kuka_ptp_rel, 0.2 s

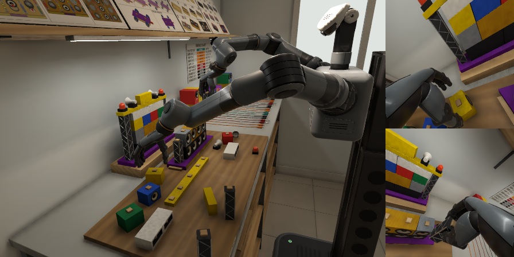R joints 118 43 -92 81 -94 85 -94, 588 7 265, 0 0 -100, 91 -42 0, 25, tips 17 28 123, 25 68 125, 6 70 124, -14 63 121. L joints 102 83 -121 98 71 -37 65, 661 415 105, -1 -1 -100, -96 -28 1, 73, tips 17 -2 124, 28 -91 125, 6 -91 125, -17 -91 121. Torso joints 629. Base. Camera 197 1074 508, 39 -86 -34, -92 -39 -5

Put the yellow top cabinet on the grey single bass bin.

R: PTP_REL {A1 -3.51, A2 4.96, A3 1.62, A4 -0.18, A5 -0.13, A6 -8.36, A7 -16.09}
R: GRIP(10.0)
L: PTP_REL {A1 -0.95, A2 -0.59, A3 -0.33, A4 -0.63, A5 -0.75, A6 1.09, A7 0.77}
L: GRIP(72.5)
